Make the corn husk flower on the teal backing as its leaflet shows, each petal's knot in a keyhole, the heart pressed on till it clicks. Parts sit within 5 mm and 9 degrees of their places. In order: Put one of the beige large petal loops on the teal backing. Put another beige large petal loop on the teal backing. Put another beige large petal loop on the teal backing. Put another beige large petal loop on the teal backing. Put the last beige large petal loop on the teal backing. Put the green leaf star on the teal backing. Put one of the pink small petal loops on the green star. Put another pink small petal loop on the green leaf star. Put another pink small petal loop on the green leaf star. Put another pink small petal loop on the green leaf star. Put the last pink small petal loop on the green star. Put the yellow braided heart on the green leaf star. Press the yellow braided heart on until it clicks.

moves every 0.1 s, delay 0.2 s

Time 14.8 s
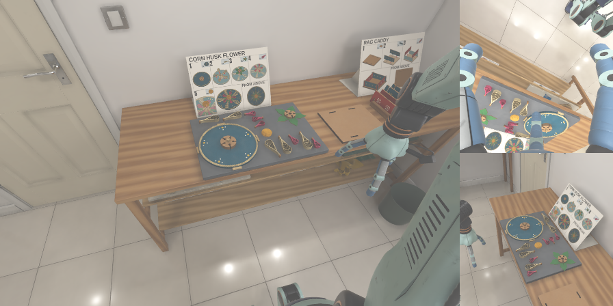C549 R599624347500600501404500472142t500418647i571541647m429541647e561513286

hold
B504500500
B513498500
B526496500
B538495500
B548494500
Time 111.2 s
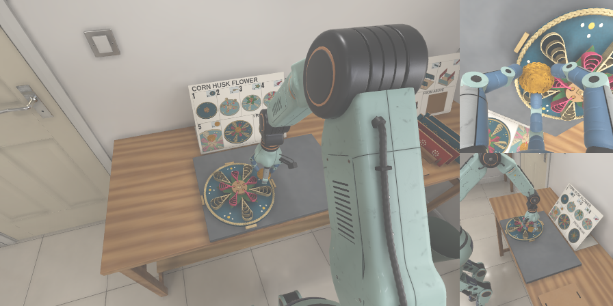C549 R529661368501600500407501463044t500470646i526515646m473515646e539532314

R461502484
R476504491
R489506496
R497504499
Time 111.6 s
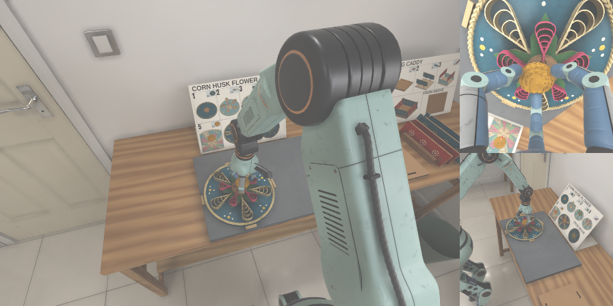C549 R510662360500600500407500464044t500470646i526515646m473515646e529531310

hold
hold
R501502501m511495496
R501503501
R500503501
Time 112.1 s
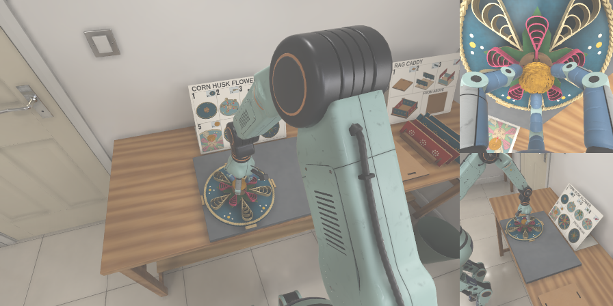C549 R508663360500600500407500464045t500470646i526515646m473515646e528532311

R500503501
R500503500
R500504500
R500504500
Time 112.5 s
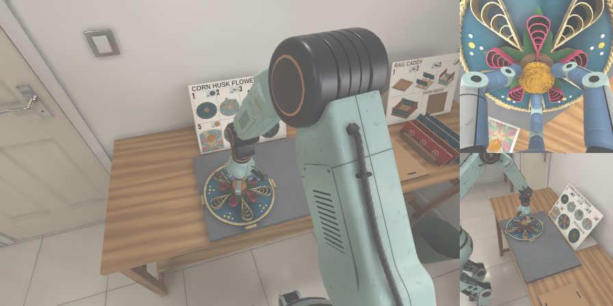C549 R509665360500600500407500464044t500470646i526515646m474516646e528533312

R500504500
hold
hold
hold
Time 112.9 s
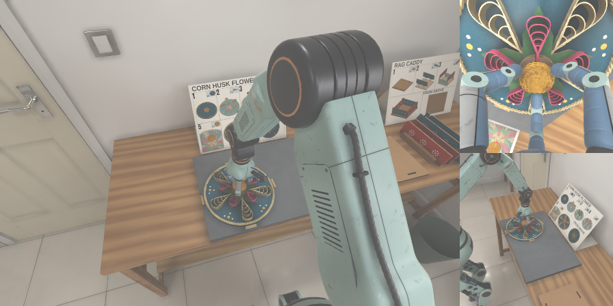C549 R509666360500600500407500464044t500470646i527515646m474516646e527534312

Rt500504499i494497499m505497499
Rt500501500i499500500m501500500
Rt500498500i502501500m498501500
Rt500496500i503502500m497502500
hold
Rm498501500
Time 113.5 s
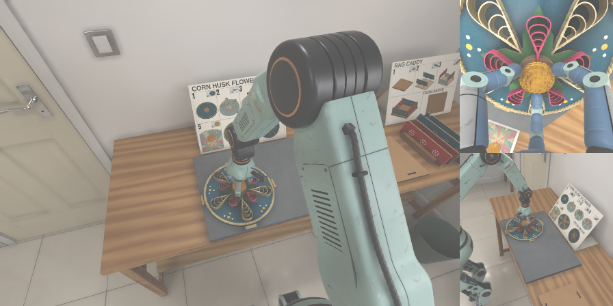C549 R509667360500600500407500464048t500469647i528516647m472517646e527534312

Rt500498500i501501500m499500500
Rm499500500
R500499500
R500496500
R500494500t500512500i490494500m510494500
R500495500
